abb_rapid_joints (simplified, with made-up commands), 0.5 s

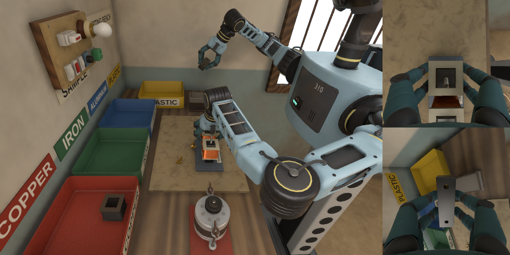R joints 112 94 -83 131 81 -99 -126, 406 -405 249, 45 -23 -86, -81 31 -50, 23, tips 18 -19 130, 19 20 131, -19 20 131, -19 -19 131. L joints 76 24 -79 104 -94 74 -106, 417 -57 87, -2 -41 -91, -100 4 0, 48, tips 19 31 131, 19 -33 131, -19 -33 131, -19 32 131. Torso joints 670. Base. Camera 535 562 564, -7 -81 -58, -100 5 4
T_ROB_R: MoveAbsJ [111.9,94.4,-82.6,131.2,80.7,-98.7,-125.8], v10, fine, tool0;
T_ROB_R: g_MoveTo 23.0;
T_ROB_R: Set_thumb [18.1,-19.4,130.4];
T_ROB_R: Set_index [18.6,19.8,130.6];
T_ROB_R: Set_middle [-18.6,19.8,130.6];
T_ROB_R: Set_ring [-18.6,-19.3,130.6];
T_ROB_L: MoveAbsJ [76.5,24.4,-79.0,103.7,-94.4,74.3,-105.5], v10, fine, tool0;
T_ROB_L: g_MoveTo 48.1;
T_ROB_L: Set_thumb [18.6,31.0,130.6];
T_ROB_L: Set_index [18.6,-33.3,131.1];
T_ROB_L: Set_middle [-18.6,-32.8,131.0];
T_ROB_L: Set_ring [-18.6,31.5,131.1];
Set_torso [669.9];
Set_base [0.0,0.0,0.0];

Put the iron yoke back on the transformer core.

T_ROB_R: MoveAbsJ [112.0,94.4,-82.4,131.2,80.8,-98.9,-125.8], v10, fine, tool0;
T_ROB_R: g_MoveTo 8.3;
T_ROB_R: Set_thumb [17.9,5.7,119.4];
T_ROB_R: Set_index [18.6,-22.1,102.7];
T_ROB_R: Set_middle [-18.6,-22.1,101.8];
T_ROB_R: Set_ring [-17.6,21.8,104.6];
T_ROB_L: MoveAbsJ [77.4,24.5,-78.1,104.1,-93.3,75.3,-105.3], v10, fine, tool0;
T_ROB_L: g_MoveTo 58.2;
T_ROB_L: Set_thumb [18.6,37.2,130.5];
T_ROB_L: Set_index [18.6,-39.4,131.0];
T_ROB_L: Set_middle [-18.6,-38.9,130.9];
T_ROB_L: Set_ring [-18.6,37.7,131.0];
Set_base [-0.1,0.0,0.0];
